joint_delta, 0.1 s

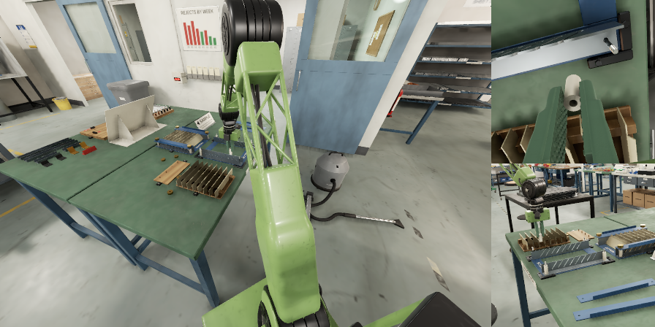R joints 10 31 104 1 44 36, 802 -129 99, 0 1 -100, -73 -69 -1, 14. Torso joints 542. Base. Camera 18 156 628, 72 -35 -60, -44 -90 0

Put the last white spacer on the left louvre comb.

R531498508496495472486 B500500500
